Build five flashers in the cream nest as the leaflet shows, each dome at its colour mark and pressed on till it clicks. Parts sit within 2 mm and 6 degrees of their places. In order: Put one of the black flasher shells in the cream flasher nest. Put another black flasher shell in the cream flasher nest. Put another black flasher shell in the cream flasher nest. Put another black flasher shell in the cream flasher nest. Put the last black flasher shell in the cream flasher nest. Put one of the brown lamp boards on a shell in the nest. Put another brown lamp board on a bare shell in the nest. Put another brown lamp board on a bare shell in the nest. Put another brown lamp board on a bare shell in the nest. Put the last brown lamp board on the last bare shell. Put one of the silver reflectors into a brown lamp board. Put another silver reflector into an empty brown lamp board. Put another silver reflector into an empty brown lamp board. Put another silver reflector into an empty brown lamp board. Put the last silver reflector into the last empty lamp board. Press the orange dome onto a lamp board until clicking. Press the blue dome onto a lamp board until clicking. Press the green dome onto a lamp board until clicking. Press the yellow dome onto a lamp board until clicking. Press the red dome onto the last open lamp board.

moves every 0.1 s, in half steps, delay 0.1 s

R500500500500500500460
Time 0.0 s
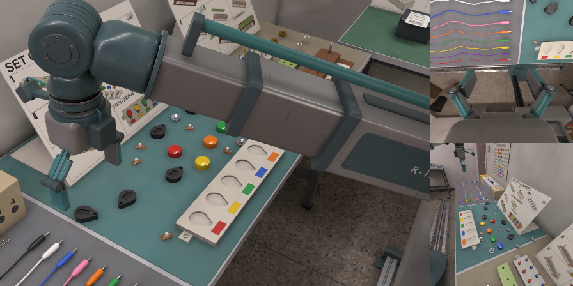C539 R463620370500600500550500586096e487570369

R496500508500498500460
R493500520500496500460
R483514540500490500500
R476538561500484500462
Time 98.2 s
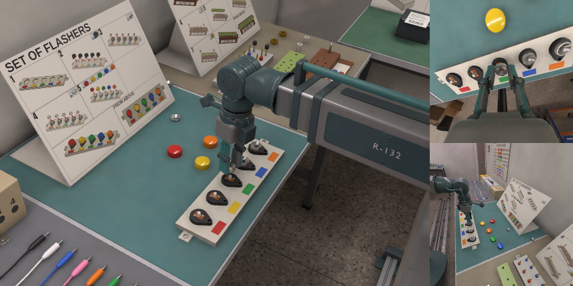C539 R521677447500600501572499569026e540618431

R500502497
hold
hold
R500508500
R500516500
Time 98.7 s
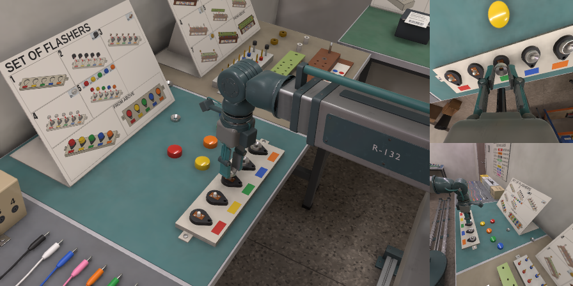C539 R521678446501600500571499570026e540618430

R500522500
R500522500
R500518500
R500514500
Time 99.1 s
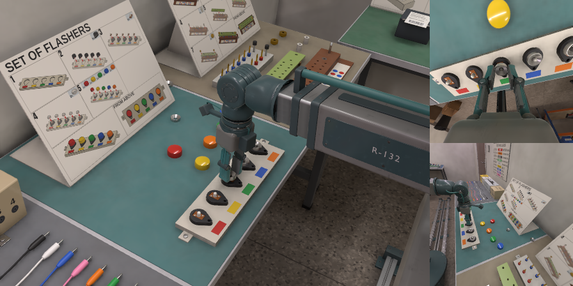C539 R521681446501600500571499570026e540621430

hold
hold
hold
R500500500500500500513
hold
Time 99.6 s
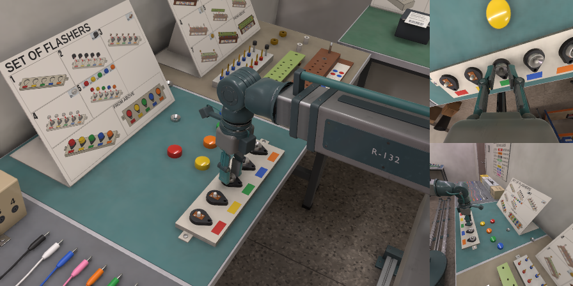C539 R521682446501600500571500570026e540622430

hold
hold
hold
hold
R500488500
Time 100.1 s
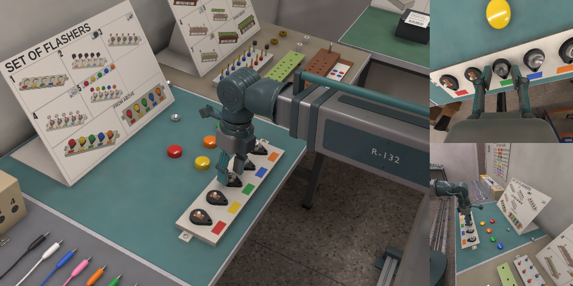C539 R521682446501600500571500570040e540622430

R502474503
R510470520
R521474542
R537486580
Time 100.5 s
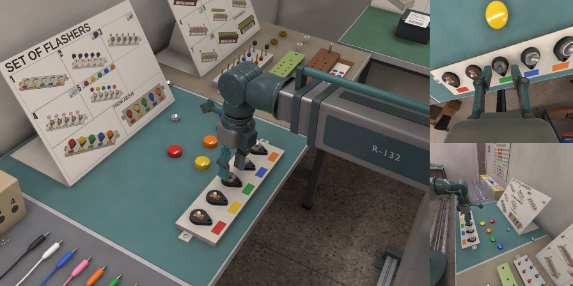C539 R522679448500600500571500570040e540620431

R547494612
R549498641
R540500660
R524500668
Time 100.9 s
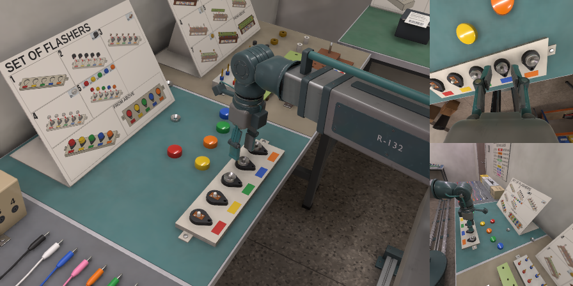C539 R529677465500600500571500570040e545618444

R504500672
R482500672
R462500669
R442500662
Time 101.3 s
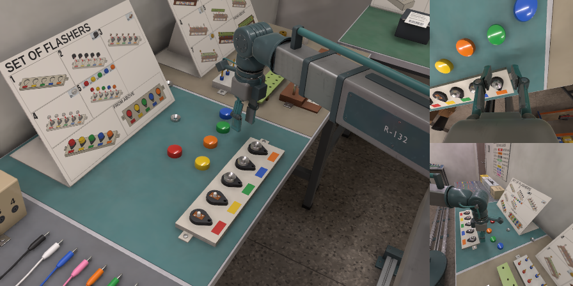C539 R529677493500600500571500570040e544619469

R423500653
R406500644501500502500
R392500636
R383500628
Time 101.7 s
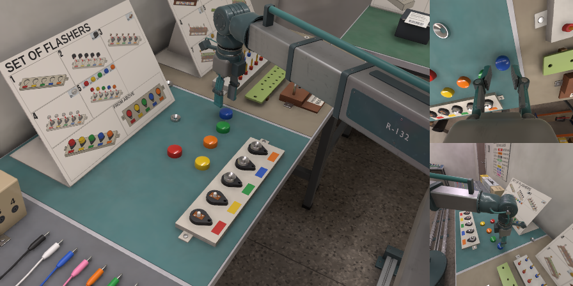C539 R517677518500600500571500570040e532619495

R375500619
R366500611
R364502602
R376512588
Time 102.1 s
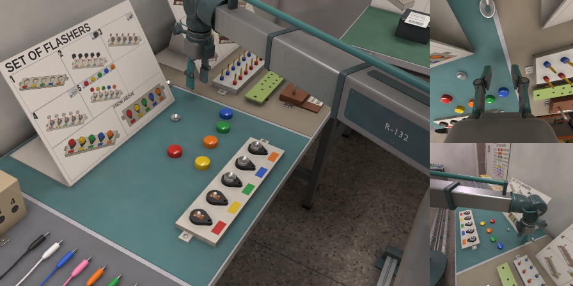C539 R496677537500600500571500570040e514619515

R396522571
R423524548
R452520529
R475512514
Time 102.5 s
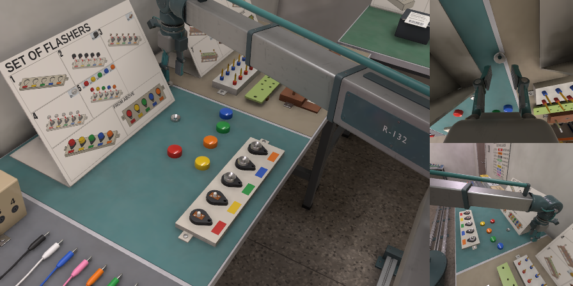C539 R480680549500600500571500570040e496622528

hold
hold
R500502500
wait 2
R500510500
